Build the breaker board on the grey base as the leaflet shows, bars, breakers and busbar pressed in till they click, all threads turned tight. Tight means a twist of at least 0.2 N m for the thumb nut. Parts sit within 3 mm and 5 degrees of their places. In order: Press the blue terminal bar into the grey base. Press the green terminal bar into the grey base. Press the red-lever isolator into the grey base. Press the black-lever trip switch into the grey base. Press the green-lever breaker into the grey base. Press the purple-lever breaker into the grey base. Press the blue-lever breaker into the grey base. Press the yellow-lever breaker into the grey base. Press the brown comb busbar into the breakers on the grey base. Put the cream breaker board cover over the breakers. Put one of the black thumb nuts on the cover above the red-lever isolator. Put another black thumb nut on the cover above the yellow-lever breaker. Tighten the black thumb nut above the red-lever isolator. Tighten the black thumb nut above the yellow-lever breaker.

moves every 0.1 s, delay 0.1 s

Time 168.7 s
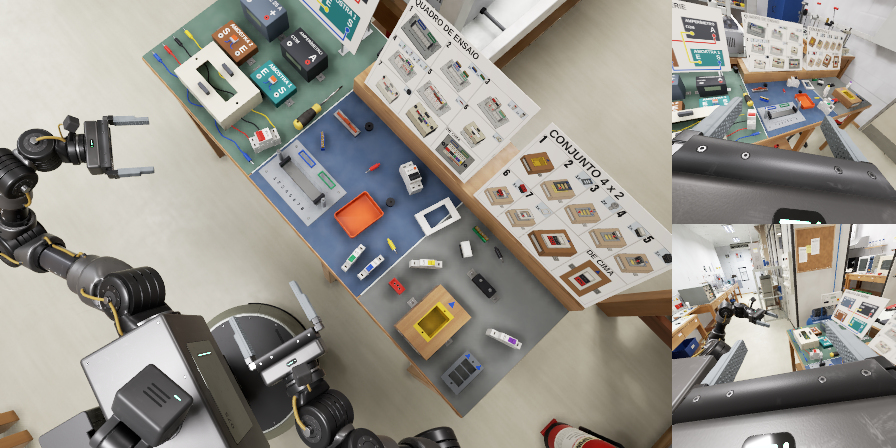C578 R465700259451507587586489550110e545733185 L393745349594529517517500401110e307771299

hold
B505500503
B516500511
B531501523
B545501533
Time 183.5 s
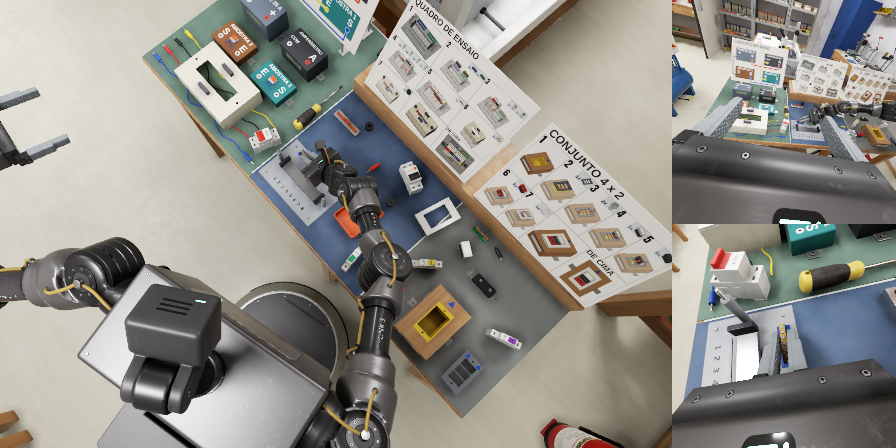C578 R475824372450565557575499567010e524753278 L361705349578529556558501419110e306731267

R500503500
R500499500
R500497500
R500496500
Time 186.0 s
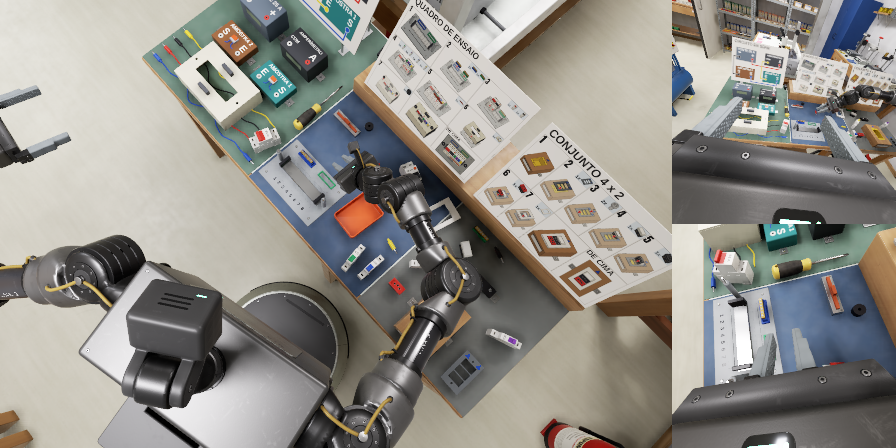C578 R503803358460574554576495564023e560742266 L361705350578529556558500419110e306731267

R555501472496501494500
R555501472496501494500
R555500473497501494500
R555501473497501494500
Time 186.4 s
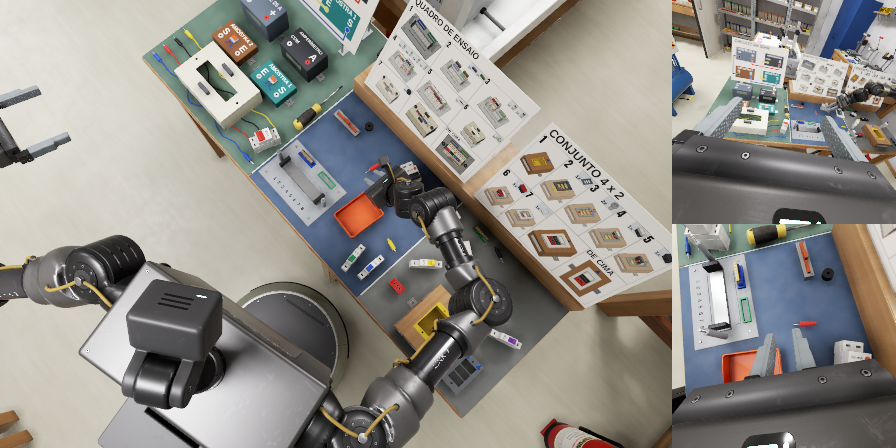C578 R525803346467580551577491564023e573737255 L361705350578529556558500419110e306731267

R555501472497501494500
R554500472497501494500
R555500472497501494500
R555500472497502494500
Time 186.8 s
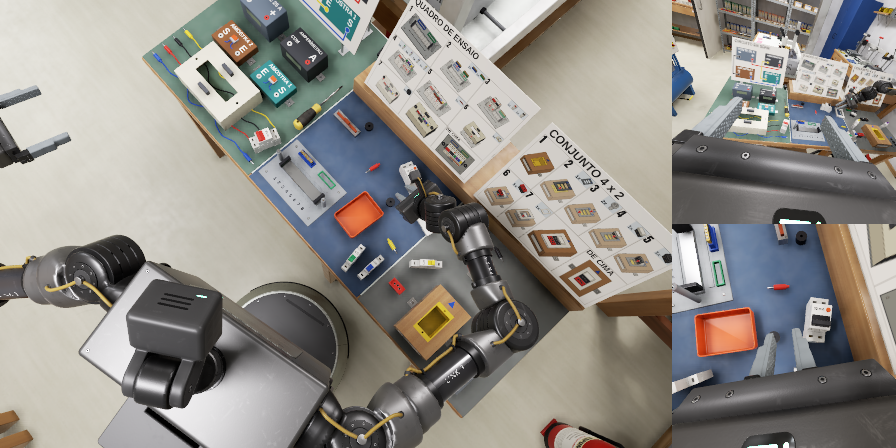C578 R549803334475584548577487563023e584731241 L361705350578529556558500419110e306731267

R555500473497502494500
R554500473497501494500
R555500472497501494500
R554500472497502494500
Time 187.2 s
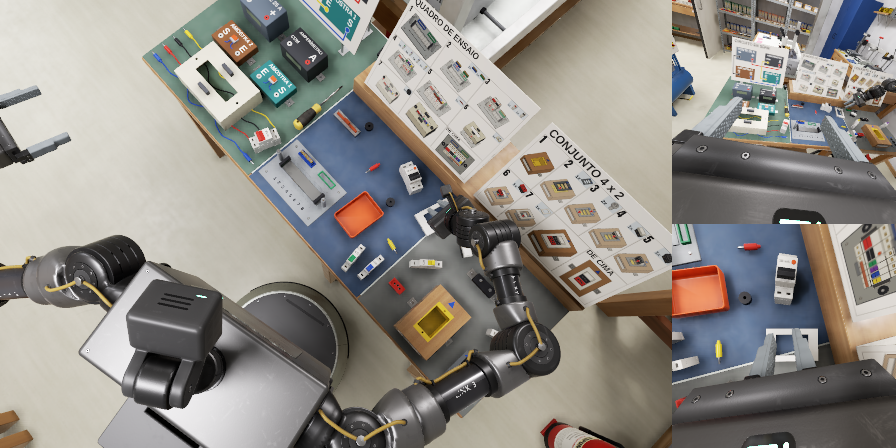C578 R571803323483588545577483562023e590727231 L361705350578529556558500419110e306731267

R555500473497502494500
R555500473497501494500
R550505476497501494500
R541512481498501495500
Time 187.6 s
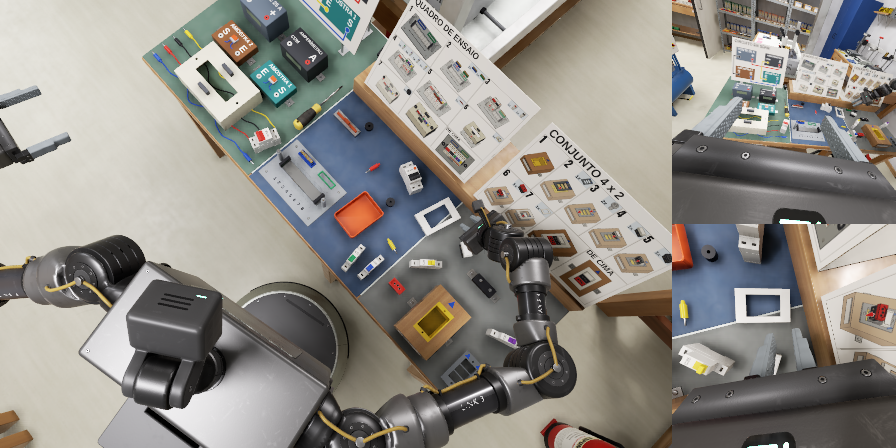C578 R590803313490590542577480561023e593723225 L361705350578529556558500419110e306731267

R527520490498501497500
R514527498
R504529504
R501527505
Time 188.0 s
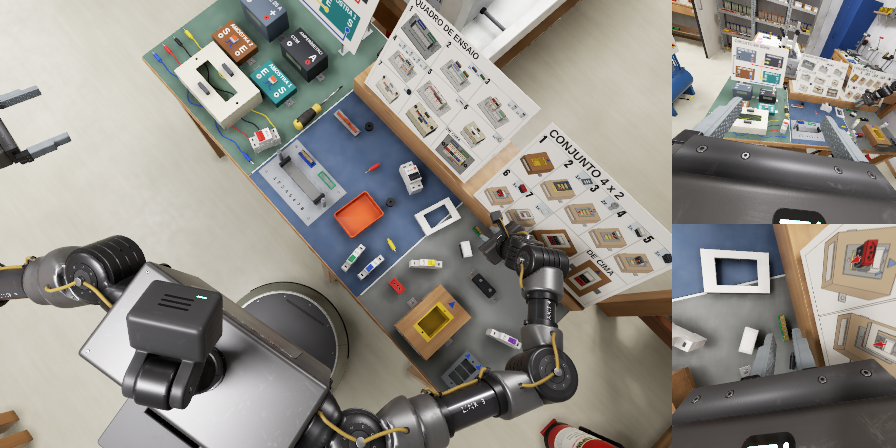C578 R602810308495592540576478561023e592725225 L361705350578529556558500419110e306731267

R500519504
R500510501
hold
hold
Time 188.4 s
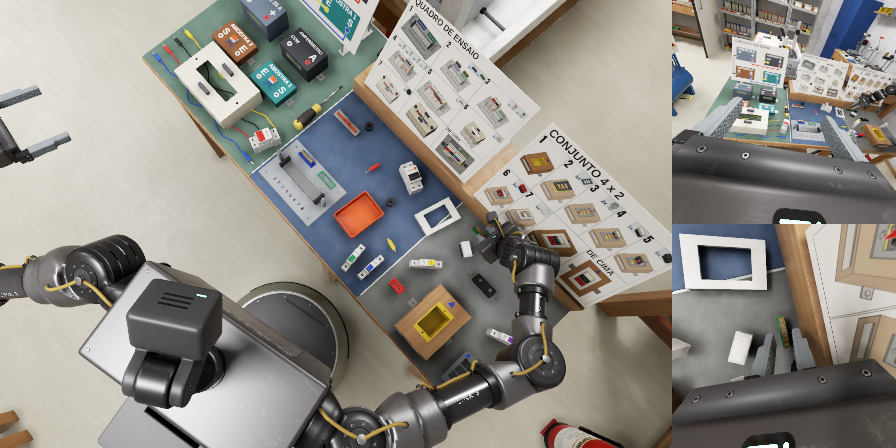C578 R602818310495592540576478561023e590729228 L361705350578529556558500419110e306731267

R500500500
hold
hold
R499505501
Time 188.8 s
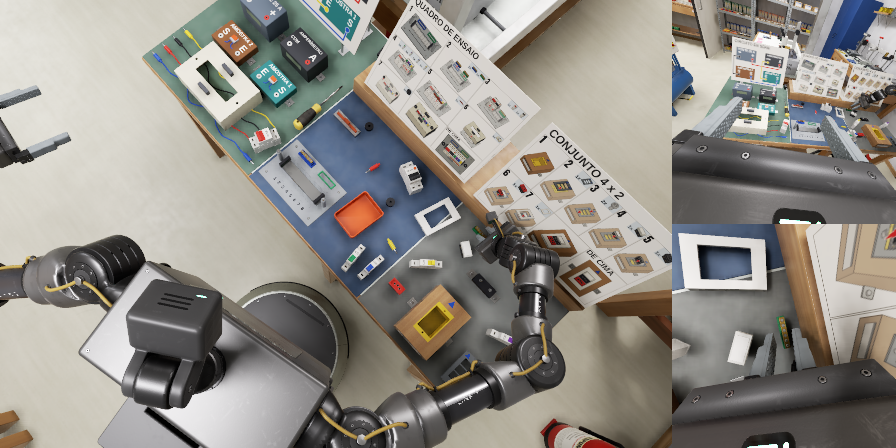C578 R602818310495592540576478561023e590729228 L361705350578529556558500419110e306731267

R499510501
R500514502
R502514503
R502514504
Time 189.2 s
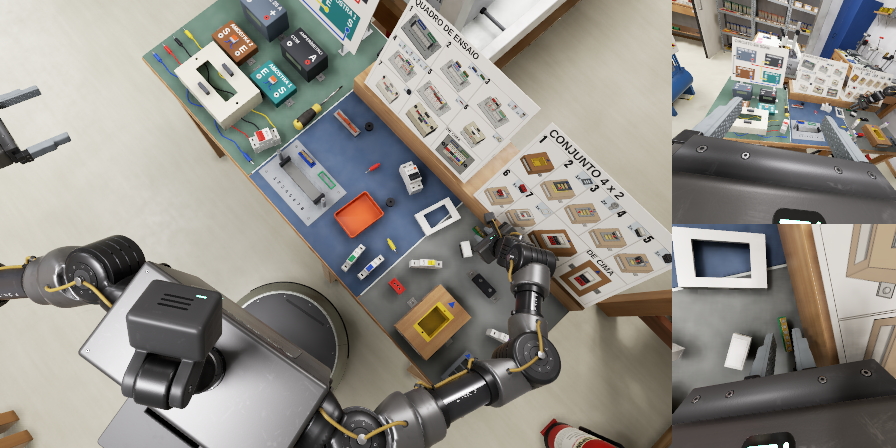C578 R602823311495592540576478561023e588732230 L361705350578529556558500419110e306731267

R501513504
R500509502
hold
R500500500
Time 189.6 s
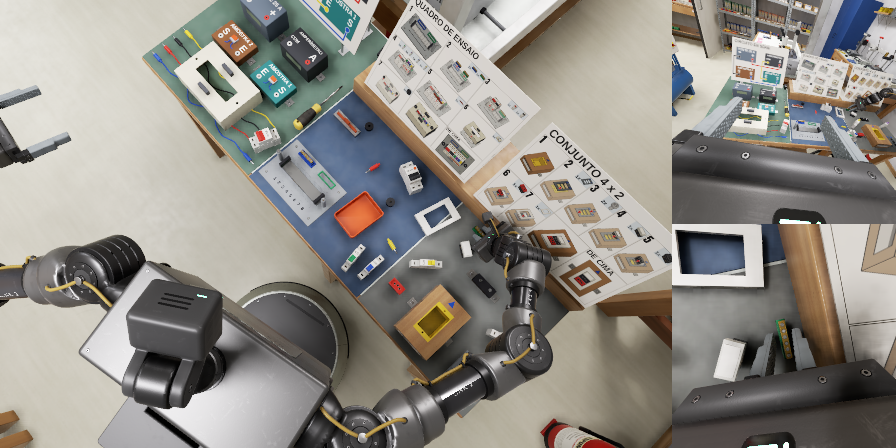C578 R602827312495592540576478561023e587734232 L361705350578529556558500419110e306731267

R501499500500501499476
hold
hold
hold
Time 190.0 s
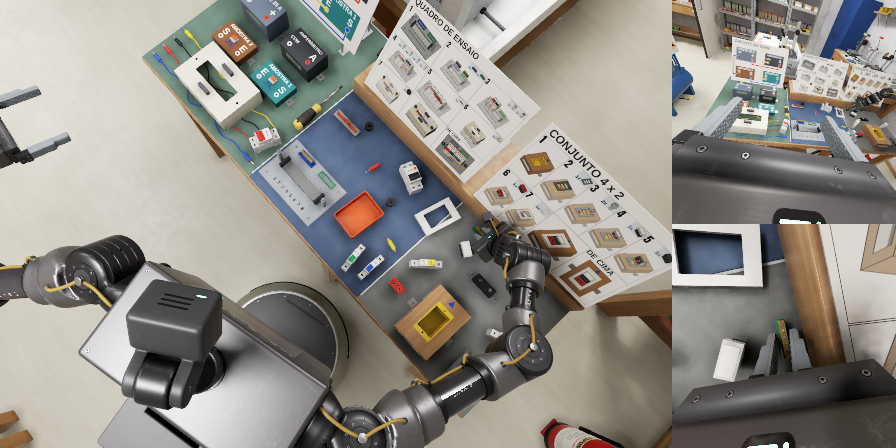C578 R603826312496592540577477560012e587734232 L361705350578529556558500419110e306731267

hold
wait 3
R499487500
R499471500
R497453502
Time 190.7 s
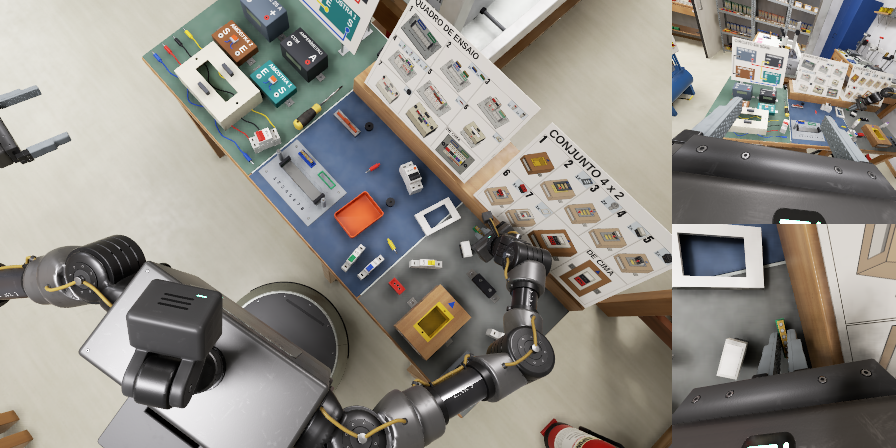C578 R602821312496592540577477560011e589731230 L361705350578529556558500419110e306731267

R492448502500499501500
R480453507
R468464512499499502500
R455480517498499502500
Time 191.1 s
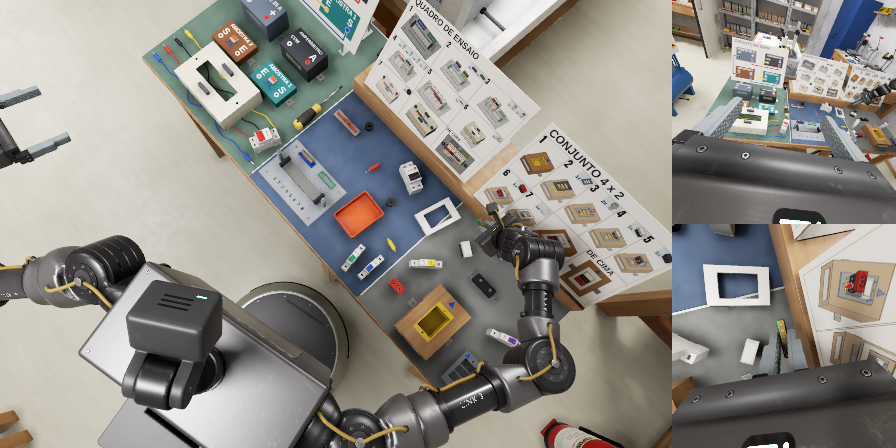C578 R596804314495592540576478561011e592723228 L361705350578529556558500419110e306731267

R447491521497499503500
R442498522497499503500
R443499522498499503500
R443500521498499503500
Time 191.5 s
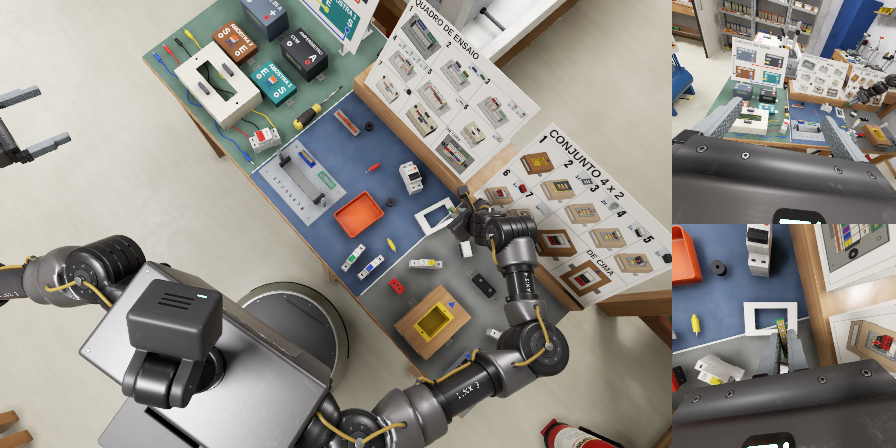C578 R574801323491593537576483562011e588723238 L361705350578529556558500419110e306731267

R442500521498499503500
R442500521498499502500
R442500521498499502500
R442501521497499503500
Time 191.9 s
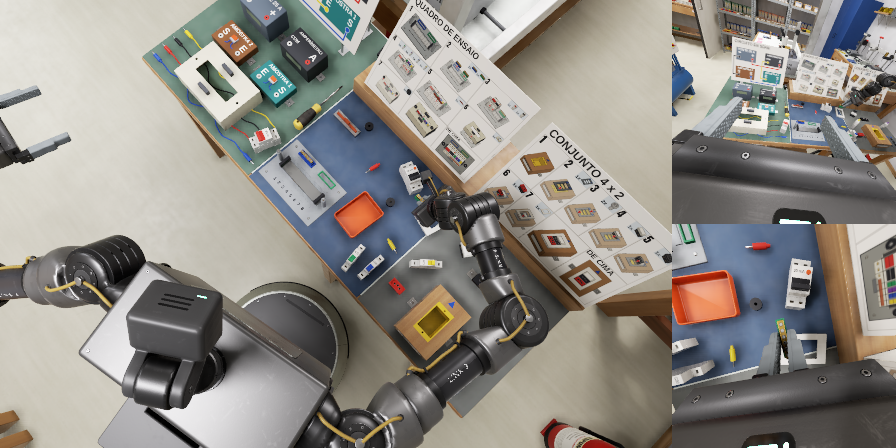C578 R554801330488593534576486563011e582725248 L361705350578529556558500419110e306731267

R442500522
R442500522498499503500
R443500521498499502500
R442500521498499503500
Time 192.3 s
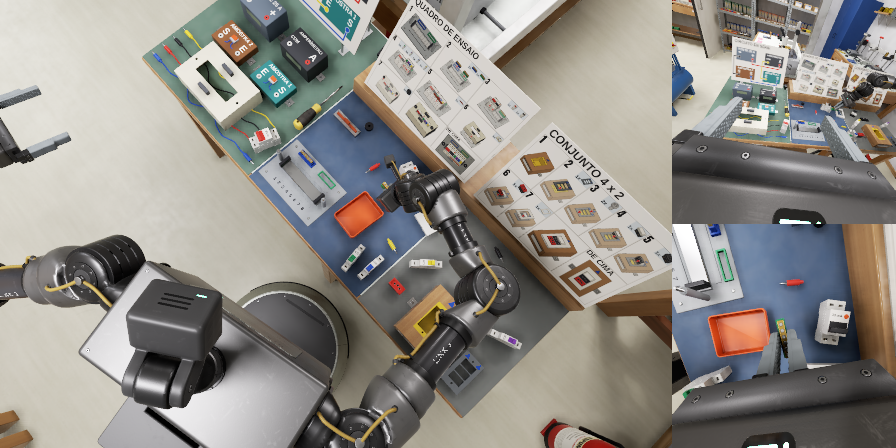C578 R528801340484594531576492565011e568727266 L361705350578529556558500419110e306731267

R442500521498499502500
R442500521498499502500
R443501521498500502500
R446505520498500503500
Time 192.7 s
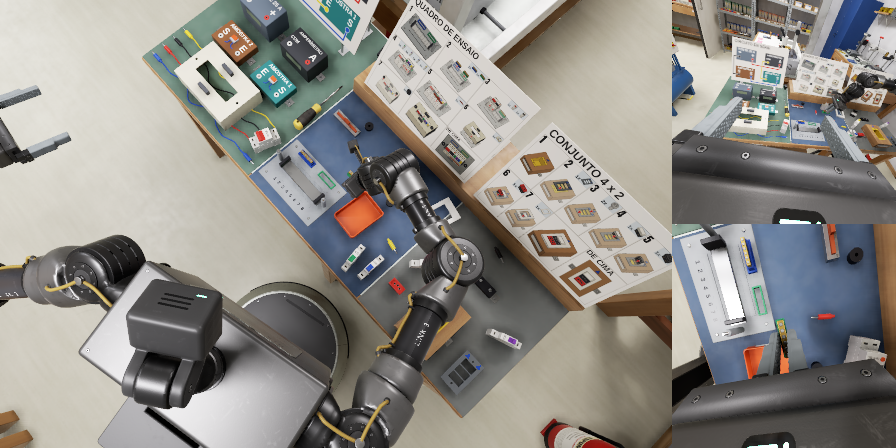C578 R508802348481594528575496566011e555727276 L361705350578529556558500419110e306731267

R451512518
R466523512499499501500
R482531506
R496532502
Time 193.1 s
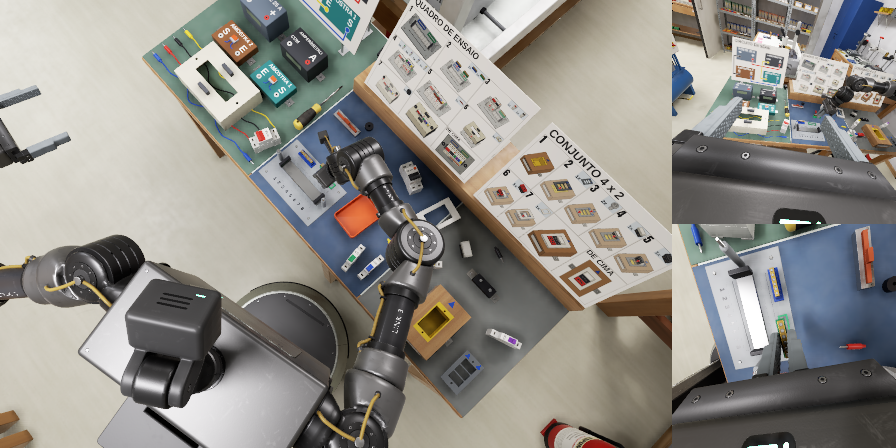C578 R491808354479594525575499566011e537729285 L361705350578529556558500419110e306731267

R500530500501500501500
R501524500
R500520499
R500511500
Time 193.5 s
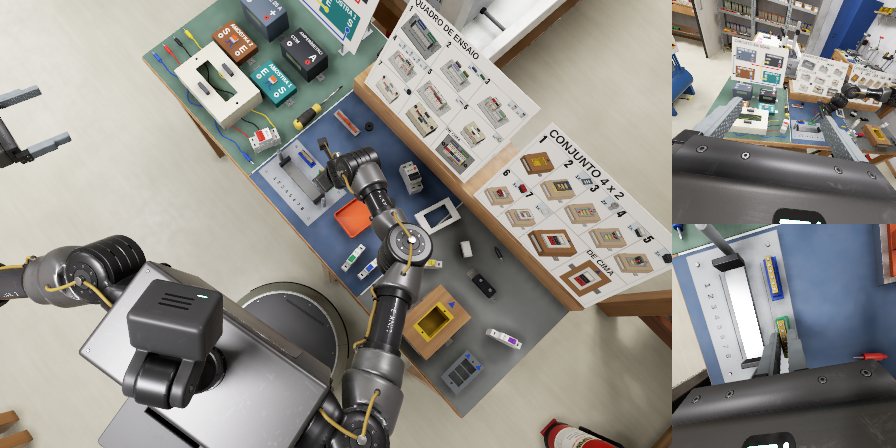C578 R491819354478594526575500566011e533735284 L361705350578529556558500419110e306731267

R500505500
hold
hold
hold
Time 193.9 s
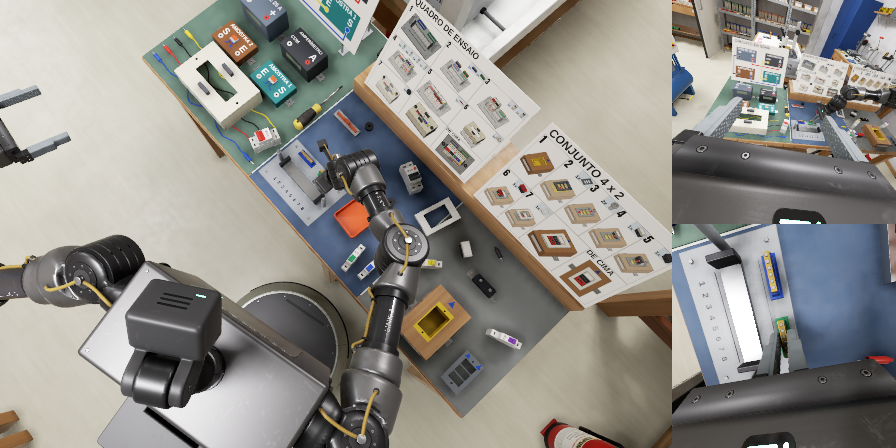C578 R490821354478594526575500566011e532737284 L361705350578529556558500419110e306731267

hold
R500501499501500498500
R500501499503501496500
R501502499504501495500
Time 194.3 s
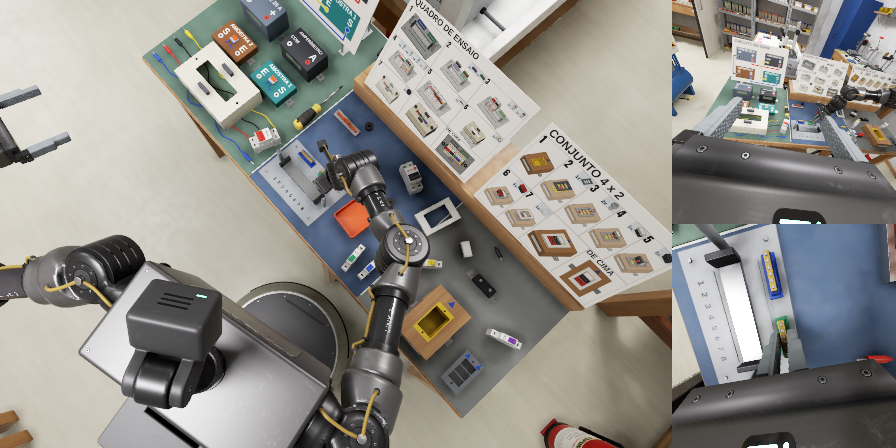C578 R490822354479594527575498566011e532737284 L361705350578529556558500419110e306731267

R501502499503500496500
R501503499
R500503500501500499500
R500505500
